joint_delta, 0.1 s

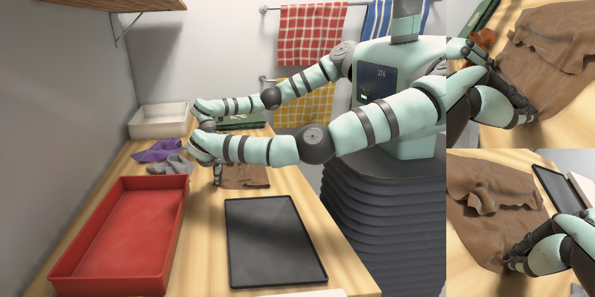R joints 62 27 -25 50 119 -119 -53, 568 -161 799, 0 0 -100, -40 92 0, 0, tips 11 35 105, 19 42 106, 4 35 104. L joints 74 11 -39 36 111 -93 -52, 579 -13 798, 0 -1 -100, 26 97 -1, 0, tips 12 -34 105, 18 -39 105, 4 -40 105. Torso joints 211. Base. Camera 585 715 1258, -4 -90 -43, -100 6 -5

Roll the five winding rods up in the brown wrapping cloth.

R502503499507508494511500t504527486i496480489m501494496 L500506501516503492514500t504471485i497518490m500509495 B500500500
